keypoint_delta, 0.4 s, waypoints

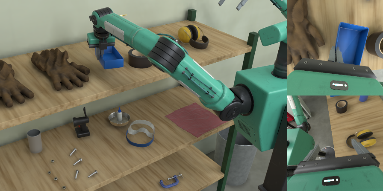R 450 459 1702, -58 68 -45, -56 7 82, 110. L -170 620 1381, -13 94 31, 93 1 36, 2. Camera 2085, 2 51 86, 100 -4 0

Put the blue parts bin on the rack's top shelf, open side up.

R500499498500501500500500500 L500506501503499503495499500
